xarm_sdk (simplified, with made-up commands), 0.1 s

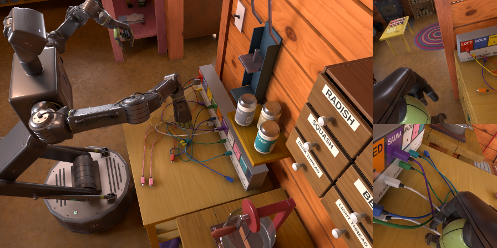R 596 -166 43, 26 -3 -97, -13 -99 0, 1, tips 15 35 125, 16 59 126, 6 44 74, -10 40 66, -21 39 59. L 391 217 253, 9 -37 -93, -97 -24 0, 12, tips 15 -27 124, 15 -66 125, 6 -43 74, -10 -40 66, -21 -40 59. Base. Camera 321 -982 1125, 18 59 -78, 96 -28 1
right.set_servo_cartesian([595.6, -166.4, 42.5, -179.9, -15.0, -7.4])
right.set_gripper_position(7)
right.move_thumb(14.6, 35.3, 124.8)
right.move_index(15.7, 58.6, 125.5)
right.move_middle(6.5, 43.6, 74.3)
right.move_ring(-9.8, 40.3, 65.9)
right.move_little(-21.5, 39.3, 59.1)
left.set_servo_cartesian([391.2, 216.7, 252.8, 179.7, -22.1, -76.0])
left.set_gripper_position(108)
left.move_thumb(15.1, -27.4, 124.4)
left.move_index(14.9, -66.0, 125.1)
left.move_middle(6.4, -43.3, 74.0)
left.move_ring(-10.1, -39.9, 65.9)
left.move_little(-21.2, -39.6, 59.2)
base.move(0.0, 0.0, 0.0)

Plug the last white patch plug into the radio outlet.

right.set_servo_cartesian([598.1, -166.7, 39.0, -179.9, -15.0, -7.4])
right.set_gripper_position(10)
right.move_thumb(14.6, 35.4, 124.8)
right.move_index(15.5, 58.9, 126.0)
right.move_middle(6.4, 43.6, 74.4)
right.move_ring(-9.9, 40.1, 65.2)
right.move_little(-21.3, 39.3, 59.1)
left.set_servo_cartesian([391.3, 216.7, 252.8, 179.7, -22.1, -76.0])
left.set_gripper_position(106)
left.move_thumb(15.0, -26.9, 124.4)
left.move_index(14.4, -66.0, 124.9)
left.move_middle(6.3, -43.2, 74.1)
left.move_ring(-10.2, -39.8, 66.0)
left.move_little(-21.5, -39.7, 58.7)
